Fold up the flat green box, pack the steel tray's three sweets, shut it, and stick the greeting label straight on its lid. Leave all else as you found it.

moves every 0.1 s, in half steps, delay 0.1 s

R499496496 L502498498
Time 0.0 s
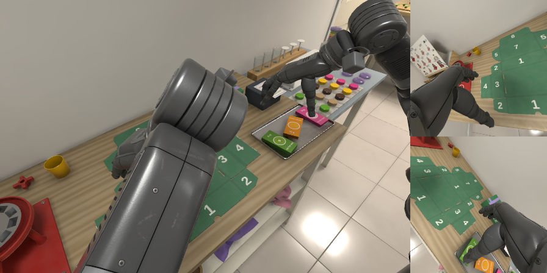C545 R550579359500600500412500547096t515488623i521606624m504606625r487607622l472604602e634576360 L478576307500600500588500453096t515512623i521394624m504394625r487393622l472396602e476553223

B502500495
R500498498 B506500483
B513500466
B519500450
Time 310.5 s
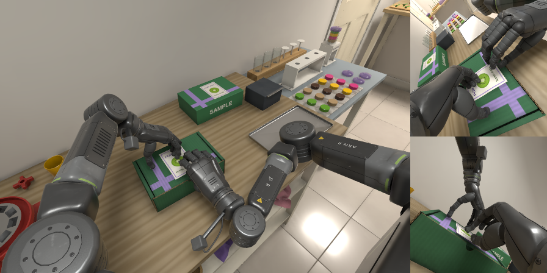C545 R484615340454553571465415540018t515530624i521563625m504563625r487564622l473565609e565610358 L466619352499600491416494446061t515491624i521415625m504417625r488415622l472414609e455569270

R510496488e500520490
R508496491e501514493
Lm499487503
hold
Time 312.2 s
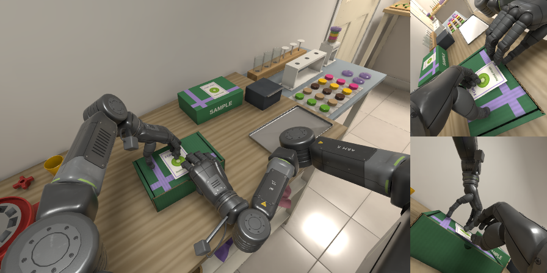C545 R486614338454554570465416542018t515530624i521563625m504563625r487564622l473565609e565614357 L466619352499600492416494446060t515491624i521416625m504416625r488415622l472414609e455569270

R533430517472504490500e503524490 L501496498
R552436535475502490500e519508508 L506474502
R567444550479498491500 L526474516m499488501
R576454555484496492500 L539482525497498503500m500505499
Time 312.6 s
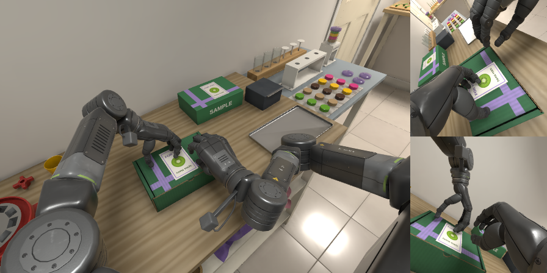C545 R493601342460570560461428557018t515530624i521563625m504563625r487564622l473565609e566618355 L466616352498599489416492446068t515491624i521416625m503401628r488415622l472414609e455568271

R579460558488494493500 L532506518499496502500m501513498
R578460559489494491500e575486541 L513520506m501512498
R577460561488494490500e581472546 L501534498m501508498
R571462556489494491500e581470541 L498528499
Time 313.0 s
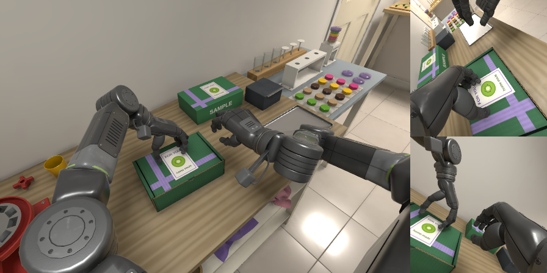C545 R509593354462577551454437562018t515530624i521563625m504563625r487564622l473565609e579616363 L471618355497599488417491445062t515491624i521416625m504413626r488415622l472414609e458568274

R547476534492496494500 L500498497
L499472492
L510470475e489474478
R498498496 L526480456e476474460
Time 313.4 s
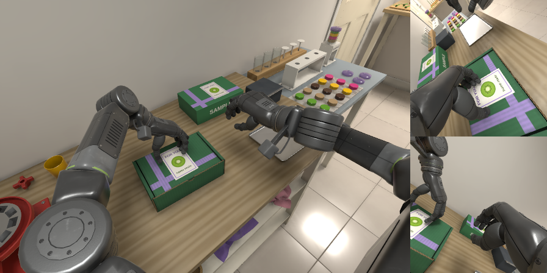C545 R517590360464581546450442564018t515530624i521563625m504563625r487564622l473565609e590612369 L472616355497599489417492445060t515491624i521416625m504416625r488415622l472414609e457568274

L537494442e470480449
L536498447
L522512467
L509524486
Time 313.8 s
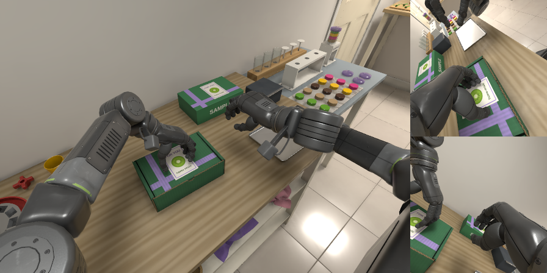C545 R517590360464581546450441564018t515530624i521563625m504563625r487564622l473565609e589612369 L478615345497599489417491445060t515491624i521416625m504416625r488415622l472414609e452563264

L501534498
L500528500
L501494498
L495468493e503484500
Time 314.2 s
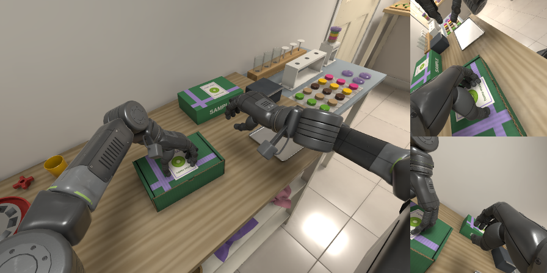C545 R517590360464581546450441564018t515530624i521563625m504563625r487564622l473565609e590612369 L479619345498599489417492445060t515491624i521416625m505417624r488415622l472414609e451566263

L480466486e499480492
L468482476
L474508478
L489524488
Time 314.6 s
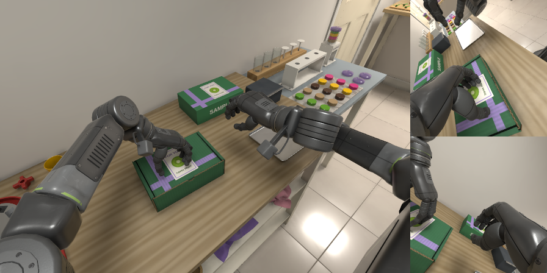C545 R517590360464581546450441564018t515530624i521563625m504563625r487564622l473565609e589612369 L474615342497599489417491445060t515491624i521416625m504416625r488415622l472414609e450563260

L501532498
L503526500
L503494500i500499500
L497468495e504480501
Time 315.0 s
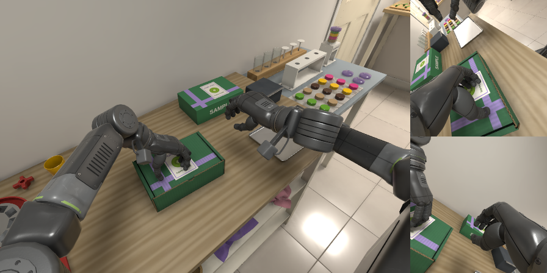C545 R517590360464581546450441564018t515530624i521563625m504563625r487564622l473565609e590612369 L474619341498599489417492445059t515491624i521416625m504418624r488415622l472414609e449566259

L480466486m500498501
L468482476
L474508478
L490522490
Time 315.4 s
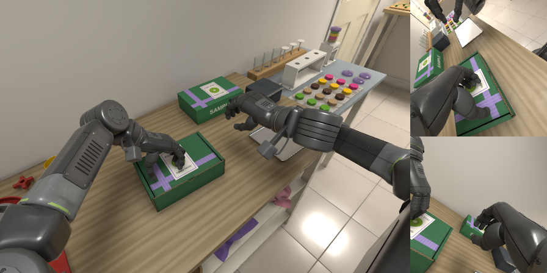C545 R517590360464581546450441564018t515530624i521563625m504563625r487564622l473565609e590612369 L469615338497599489417491445061t515491624i521415625m504415625r488415622l472414609e448564257

L501532498
L503526500
L501494498
L497470500e506482505
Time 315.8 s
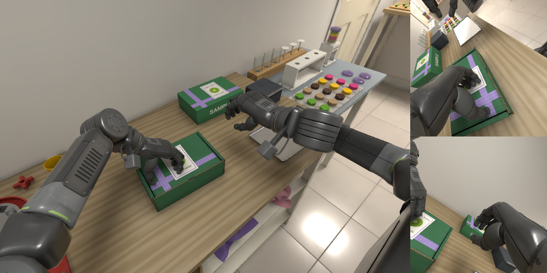C545 R517590360464581546450441564018t515530624i521563625m504563625r487564622l473565609e590612369 L469619338498599489417492445060t515491624i521415625m504417624r488415622l472414609e447566256

L486466520
L475480539
L468496551
L468500551m500501500
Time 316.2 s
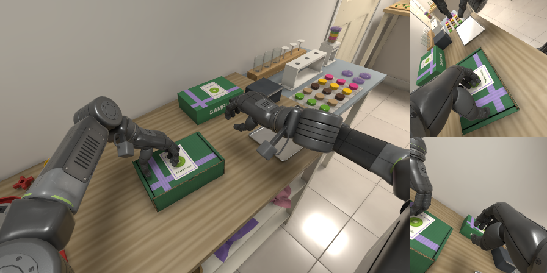C545 R517590360464581546450441564018t515530624i521563625m504563625r487564622l473565609e590612368 L466615342497599489417492445061t515491624i521415625m504415625r488415622l472414609e449565260

L479510532
L494522511
L500530497
L501526496e499506502
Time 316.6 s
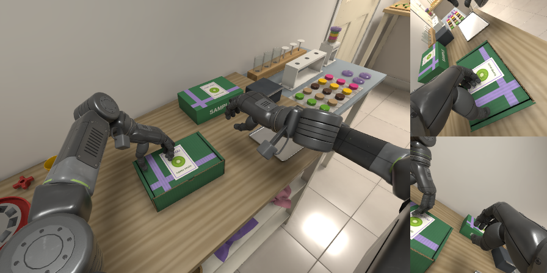C545 R517590360464581546450441564018t515530624i521563625m504563625r487564622l473565609e590612368 L462618349497599488417491445061t515491624i521415625m504416625r488415622l472414609e454568268

L500498497
L495468491m500498501
L477446465503494500500m500499501
L457436436508486499500
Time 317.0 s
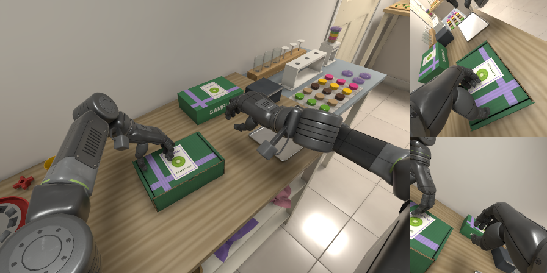C545 R517590360464581546450441564018t515530624i521563625m504563625r487564622l473565609e590612369 L461615348498599489417492445061t515491624i521415625m504416625r488415622l472414609e453567268

L445442416511482499500e455474398
L445442416511482499500e465478398
L445444419510482498500e472484399
L450446425510482498500e481488407
